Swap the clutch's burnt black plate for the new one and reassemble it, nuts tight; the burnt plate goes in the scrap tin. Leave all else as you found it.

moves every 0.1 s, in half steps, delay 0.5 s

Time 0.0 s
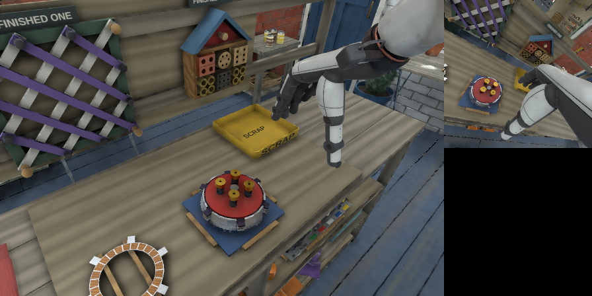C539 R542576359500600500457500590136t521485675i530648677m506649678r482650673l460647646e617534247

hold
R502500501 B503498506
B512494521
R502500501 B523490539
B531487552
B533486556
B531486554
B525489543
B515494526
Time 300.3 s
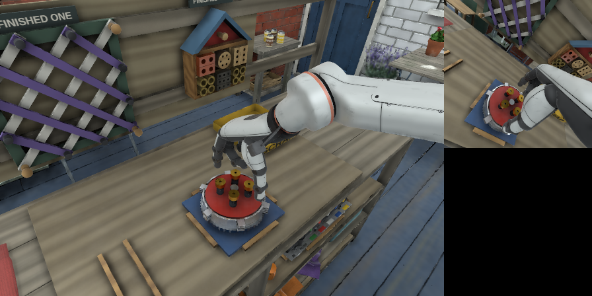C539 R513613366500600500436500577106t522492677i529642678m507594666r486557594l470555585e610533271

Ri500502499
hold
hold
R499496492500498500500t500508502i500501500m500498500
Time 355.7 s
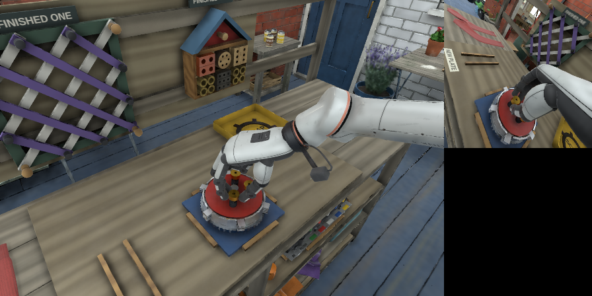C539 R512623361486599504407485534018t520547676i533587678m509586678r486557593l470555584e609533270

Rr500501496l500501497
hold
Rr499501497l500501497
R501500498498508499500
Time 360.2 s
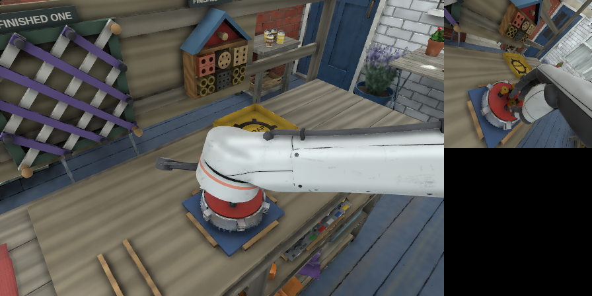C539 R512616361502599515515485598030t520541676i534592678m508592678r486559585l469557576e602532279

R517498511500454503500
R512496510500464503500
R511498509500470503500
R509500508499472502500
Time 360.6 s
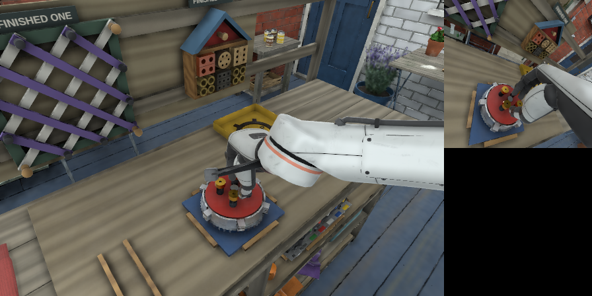C539 R515616363496599514472485595030t521541677i534592678m509592678r486557593l470556583e616534270

R512500507499472502500
R511500509500472500500
R509500508502472501500
R508500506499472502500
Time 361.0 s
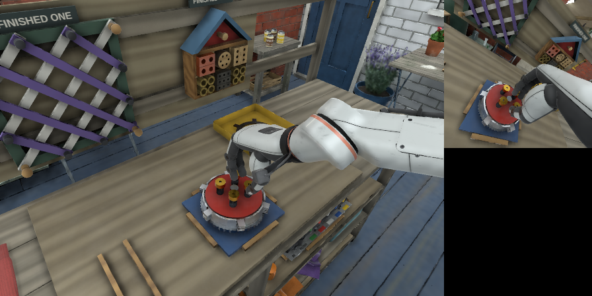C539 R517615365492599512446485583030t521541677i534592678m509592678r486557593l469555584e618535264

R509500508499472502500
R509504508499468502500
R509510508499464502500
R508512506499466502500
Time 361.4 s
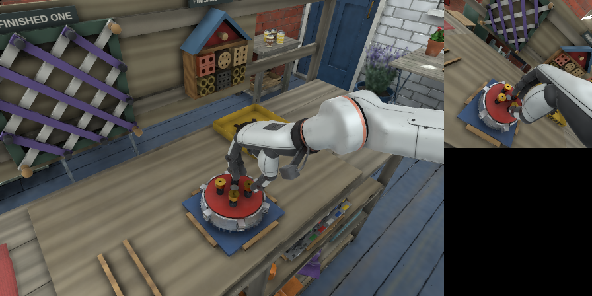C539 R519616367489599511429485569030t521541677i534592678m509592678r486557593l469555584e616535262

R506518505500474500500
R505524504500482500500
R502522501
R503516500500498500500
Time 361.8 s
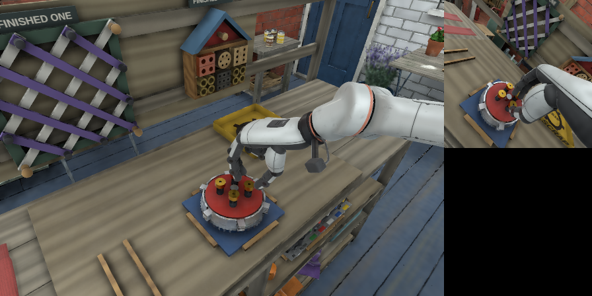C539 R521617368487599507415485550030t521541677i534592678m509592678r486557593l469555584e611534265

R501508498
hold
Rm499501501
Rm499502501
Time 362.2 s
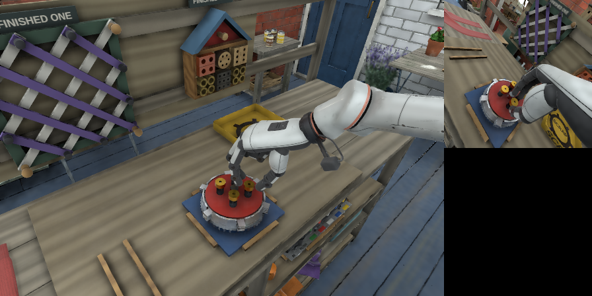C539 R521621369486599505409485538030t521541677i534592678m509592678r486557593l469555584e608533269

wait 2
R502504501t500504500i500496500m500498501
R503506503t500506500i500494500m500496501
R503506503498500499500t500506500
R502504501498502499500t500506500i500494500m500495500
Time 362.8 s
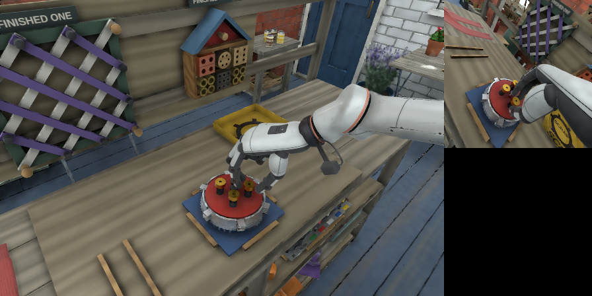C539 R521622369485599506409484537029t521541677i534592678m509591677r486557593l469555584e607533270

R501502498500512500500t500500499i500494500m500495500
R501502498500522500500t501507498i499497499m500497499
R501504498498530499500t502521493i498491496m499492496r500500497l501501498
R503504497498536499500t504534488i496486494m499486493r500500496l501501496
R503502497501536498500t506537486i496483494m499484492r500500496
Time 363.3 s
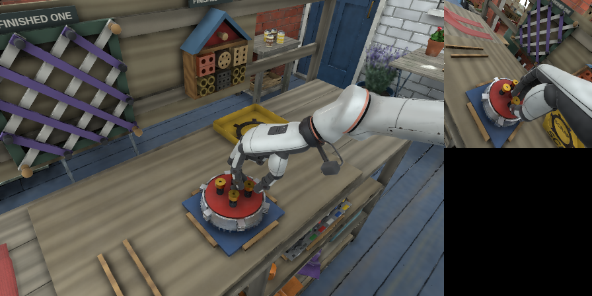C539 R522622369485599506409484537020t521546677i534587678m509587678r486557593l469555584e607533270

R501500498501530498500i496482493m499483492r500500496l501501496
R500500500501528498500r500500496l501501497
R500500500501528498500m500483492r500501496l501501497
R500500500501526498500r500501496l500501497
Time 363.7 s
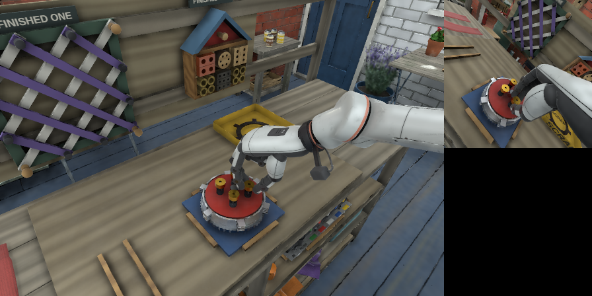C539 R522623369487599507419485556015t520549676i534585678m508585678r486557591l470556582e611534265

R500500500500526500500t505533487m500484492r499501496l500501497
R500500500500526500500t505526491i497486495m500487494r499501496l500501497
R500500500502528501500t505527490i497485495m499486494r499501496l500501497
R500500500503532500500t505526491i497486495m499487494
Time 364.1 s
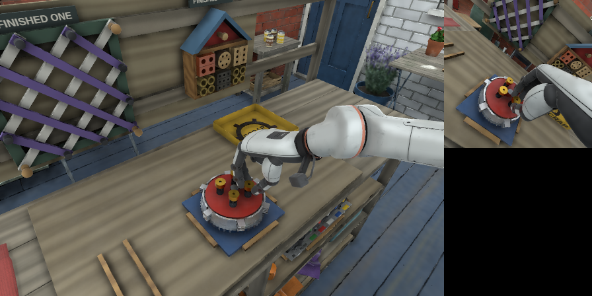C539 R522623368489599510433485573014t520550676i534585678m508585678r486558586l470557578e615534263

R500500500501536498500r500502498
R500500500500538500500t506531488i497483494m500484493l500500499
R500500500500542500500t507534486i496481493m500482491r500502499
R500500500501548498500
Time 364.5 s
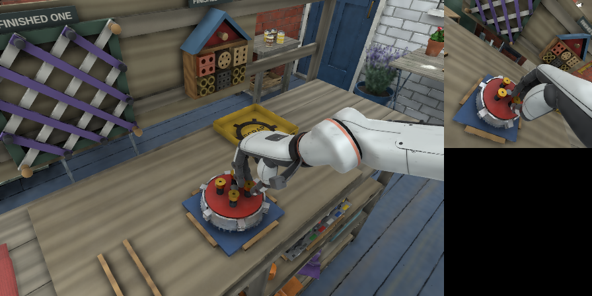C539 R521623368491599512446485583014t520549676i534585678m509585678r486559582l469559574e616535264

R499500502501550498500t507532488i496483494m499483492
R499500502501548498500t507528489i497484494m499485492
R500500500500548500500t507529489m499485493
R500500500500548500500t508533487i496483494m500483492
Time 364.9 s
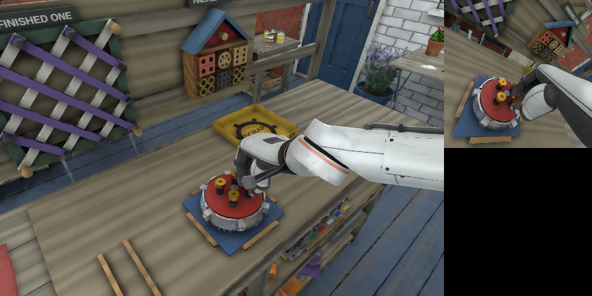C539 R521623368494599514470485594014t519550676i534585678m508585678r486560579l469559572e617534267

R500500500498548499500t509534486i496482493m500482491
R502500501500546497500t511534486
R503500500498538499500t514534486m499480490
R504498498499488502500
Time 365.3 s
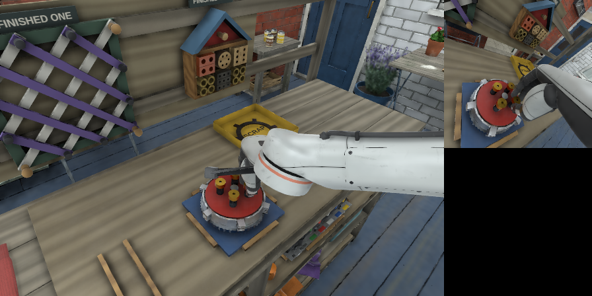C539 R521623368500599516505484599014t519550676i535584678m508585678r486561579l469559572e610533274

Rt518533487m498478490
R506498499
R503498500500500500500
R503498500t517534486
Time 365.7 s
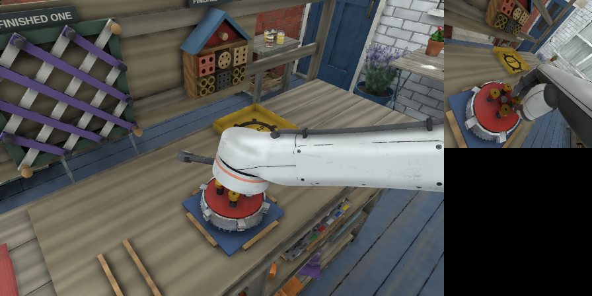C539 R520623368505599515540484590013t513551675i535583677m510588678r486561579l469559572e596533282

Rt511521493i497490496m499487494
R503496500t502504499i499498499m500498499
Rt500499500i500501500m500501500
R503496500t500499500i500501500m500501500
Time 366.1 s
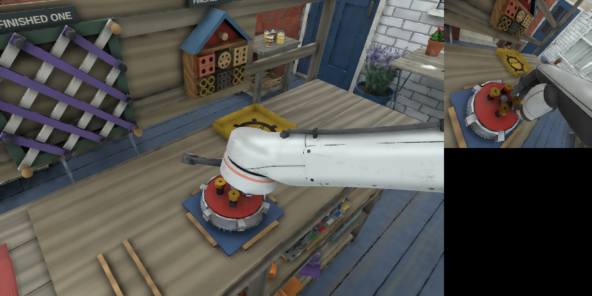C539 R520623368503599515529485595014t515550676i535583677m509587678r486561579l469559572e600532280

R503490500t501498500i500502500m500501500
R503480500t501498500i500502500m500502500
R503468500500498500500t503492500i499507500m500506500r500498503l501498503
R506456499500494500500t504493500m500505499r500498505l500498505
R514444502497484500500t504495500i498504500m500502499r500496507l501498508
R530438504494470501500r500498508l501498507
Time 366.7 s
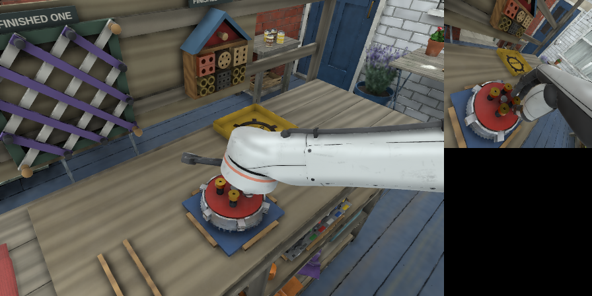C539 R520622368503599515529485595019t515547676i536586678m509589679r486561579l469559572e601532279

R548440508492458501500t502500501i499500500m500499500l501500504
R560450509492452501500r500501505l500500502
R565458510493452499500r500500503l500500503
R560464509494456501500r500500503
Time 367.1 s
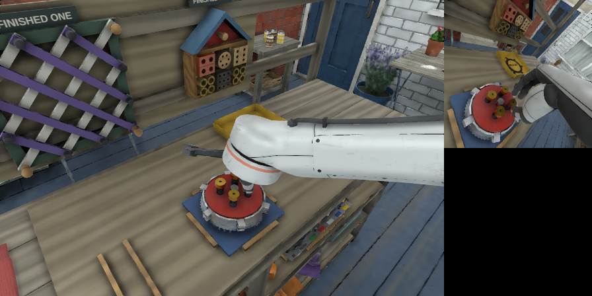C539 R521615368503599515526485595032t518540676i535592678m509594678r486559583l469557576e606532277

R553470508496462499500r500500502l501500502
R552474507496464499500l501499501
R550474508496464499500
R550474508497464497500
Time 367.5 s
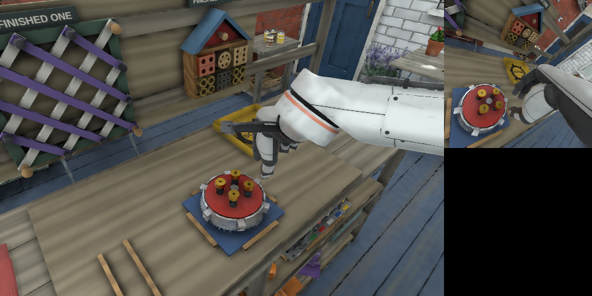C539 R531603369499600509494491599032t521540677i534593678m509593678r486557591l469556582e620535264

R549474507495466496500
R549476507495468496500
R543480507497474497500
R535482505497482497500
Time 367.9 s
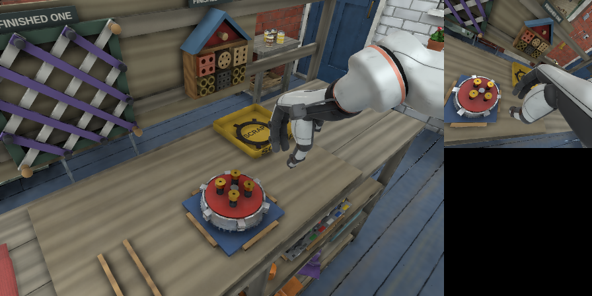C539 R543597370498600504465495593032t521540677i534593678m509593678r486557593l470555584e619537253

R526486503498490499500
R519490503498496499500
R510496500498498499500
R504500501
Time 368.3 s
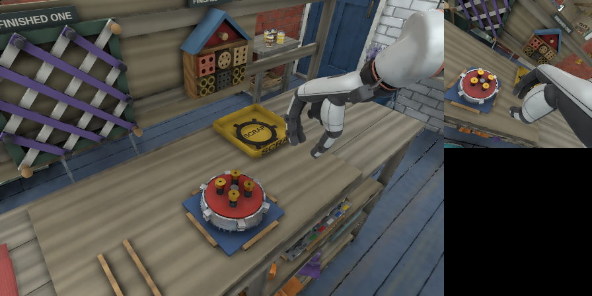C539 R553591372499600501443498582032t521540677i534593678m509593678r486557594l470555585e613537251

R502500501
hold
hold
hold
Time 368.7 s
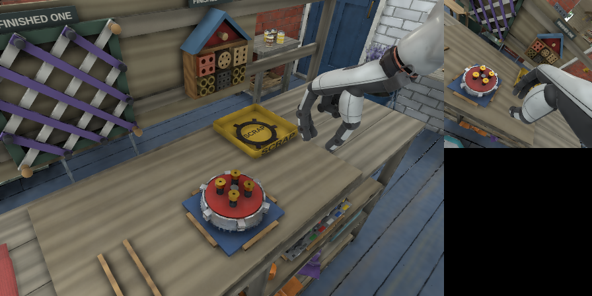C539 R558589372499600501437499578032t521540677i534593678m509593678r486557594l470555585e611537251

hold
hold
hold
hold
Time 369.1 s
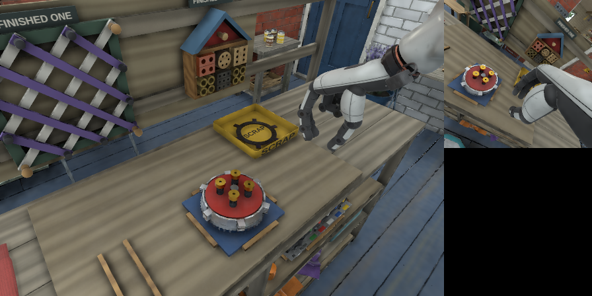C539 R559589373500600500437500577032t521540677i534593678m509593678r486557594l470555585e610537251

hold
hold
hold
hold
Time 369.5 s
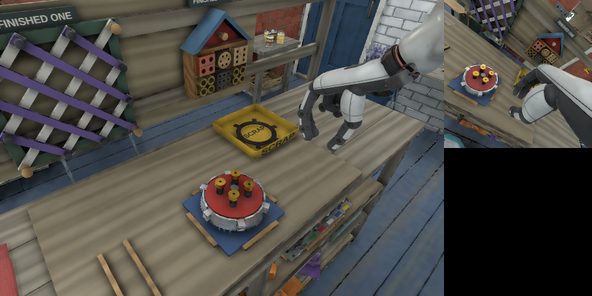C539 R559589373500600500437500577032t521540677i534593678m509593678r486557594l470555585e610537251

hold
hold
hold
hold
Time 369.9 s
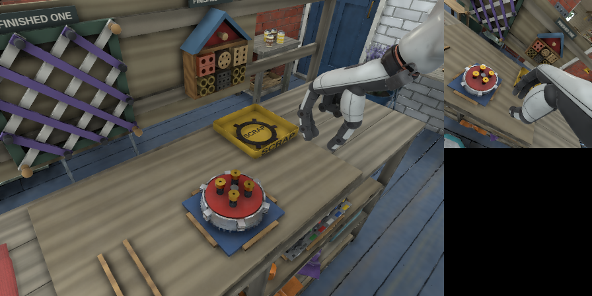C539 R559589373500600500437500577032t521540677i534593678m509593678r486557594l470555585e610537251

done
